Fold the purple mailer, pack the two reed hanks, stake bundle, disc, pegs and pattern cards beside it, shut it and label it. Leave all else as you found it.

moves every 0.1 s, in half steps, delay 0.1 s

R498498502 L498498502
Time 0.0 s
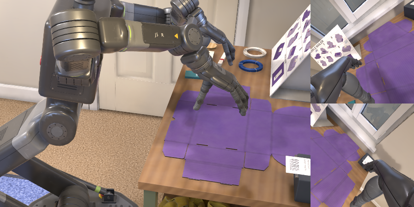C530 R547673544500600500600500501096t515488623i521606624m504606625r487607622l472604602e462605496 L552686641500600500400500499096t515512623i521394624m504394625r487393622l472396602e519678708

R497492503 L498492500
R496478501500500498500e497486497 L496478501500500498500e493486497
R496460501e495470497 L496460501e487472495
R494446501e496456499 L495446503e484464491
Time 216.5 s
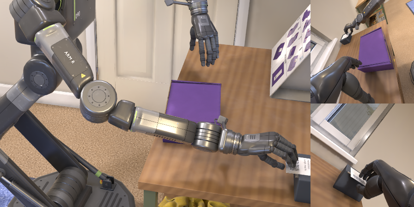C530 R593706529572568486567427487021t515530624i521566625m504566625r487568622l473570609e465671544 L541688655498600504467496594096t515512623i521394624m504394626r488393622l472397603e507611745

Rm500502501
Rt500498500
hold
R490496502
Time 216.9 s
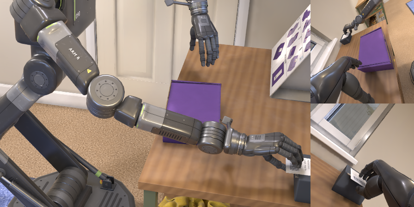C530 R596706528572568486566427487026t515527625i521567626m504567625r487568622l473570609e469668545 L541688655498600504467496594096t515512623i521394624m504394626r488393622l472397603e507611745

hold
hold
hold
Rt500505500i500494500m500495500r500495500l500495500
hold
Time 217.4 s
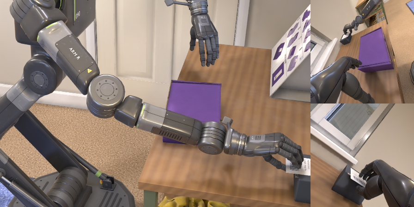C530 R596706528572568486567427487025t515527624i521567626m504567626r487568622l473570609e469668545 L541688655498600504467496594096t515512623i521394624m504394626r488393622l472397603e507611745

Rt500505500i500494500m500494500r500494500l500495500
Rt500504500i500494500m500494500r500494500l500495500
Rt500504500i500494500m500494500r500494500l500495500
Rt500504500i500494500m500494500r500494500l500495500
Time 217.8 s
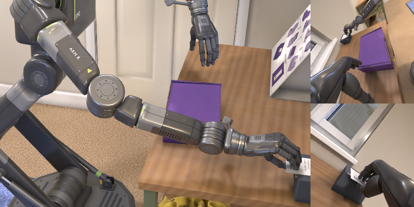C530 R596706528572568486566427487011t515533624i521559626m504559626r487560622l473563609e469668545 L541688655498600504467496594096t515512623i521394624m504394626r488393622l472397603e507611745

Rt500504500i500493500m500494500r500494500l500495500
Rt500505500i500499499m500499499r500494500l500495500
Rt500502500i500496499m500498499r500494500l500494500
Rt501509497i499494497m500497498r500495500l500493500
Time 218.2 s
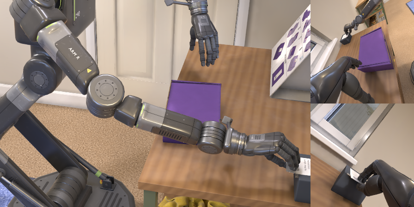C530 R596705528572568486566426487007t515534625i521556626m504556626r487553622l472556609e469668545 L540688655498600504467496594096t515512623i521394624m504394626r488393622l472397603e507611745

R489496507i499493498r501497499
R483490508t501510497i499493498m500496499r501497499l500496500
R479486507i500493498r501495498
R477480507i500492497m501496498
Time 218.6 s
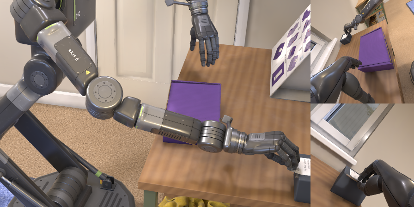C530 R596704528572568485566426487000t515539624i521554626m504554625r487552623l472550609e468669545 L541688655498600504467496594096t515512623i521394624m504394626r488393622l472397603e507611745

R475470506500502500500t501507498i500492497m501496499r500497498e488506493
R475464506t501509497r500498499
R472462505500500502500t501510497
R472460503t501510497i499494498m500497499
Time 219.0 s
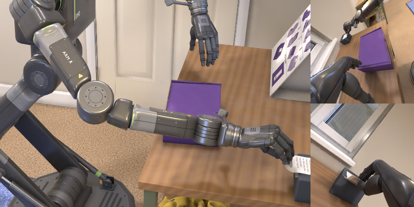C530 R592700529572568485566427486000t515539624i521550625m505552625r487548621l472549609e463671541 L541688655498600504467496594096t515512623i521394624m504394626r488393622l472397603e507611745

R470458505t501511496i499492497m500496498r500499500 L496500499
R468458505t501511496i499491497
R474468504t501513495i499490496m500495497
R486484501t501514495r501499499
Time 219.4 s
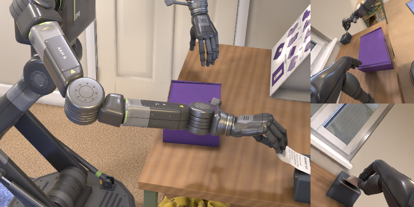C530 R586692530572568485567427486000t515540623i522551626m504552625r487547621l472549609e457664531 L541688655498600504467496594096t515512623i521394624m504394626r488393622l472397603e507611745

hold
hold
R475468508
R453442519
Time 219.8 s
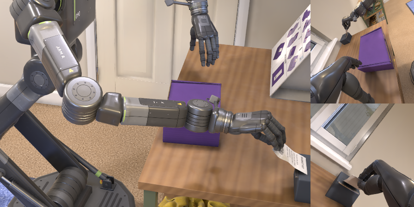C530 R585691531571568485567427486000t515540624i522550625m504551625r488546620l472549609e456663529 L541688655498600504467496594096t515512623i521394624m504394626r488393622l472397603e507611745

R436446542499500496500
R434476567499498494500e474500486
R435496583501496494500e479514497
R436500587500496492500e482522504
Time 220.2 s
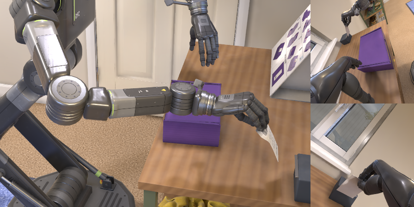C530 R573682541573566485565425487000t515540624i522550625m504551625r488546620l472549609e448659522 L540688655498600504467496594096t515512623i521394624m504394626r488393622l472397603e507611745

R435500589498496492500e486528510
R433500590498496492500e489530513
R434502587500496492500e493530516
R435502589500496492500e496532519
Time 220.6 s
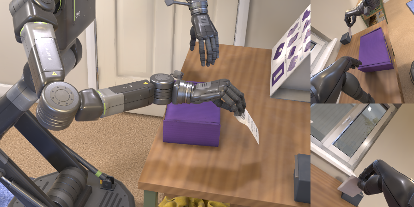C530 R561681559577562487561422490000t515540624i522550625m504551625r488546620l472549609e442663522 L541688655498600504467496594096t515512623i521394624m504394626r488393622l472397603e507611745

R435502589498496492500e501536522
R435500589498496492500e504538526
R436502587498496492500e505540530
R435502589500496492500e506542535
